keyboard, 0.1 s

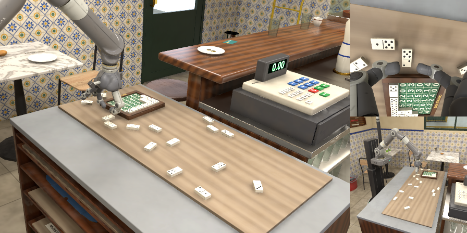R -232 679 1420, -5 100 5, -75 -7 66, 31, tips 0 -28 158, 30 125 157, 0 26 160, -30 125 157. Base. Camera 738, 3 44 90, 100 -7 0

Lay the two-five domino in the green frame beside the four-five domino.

> d1 f9
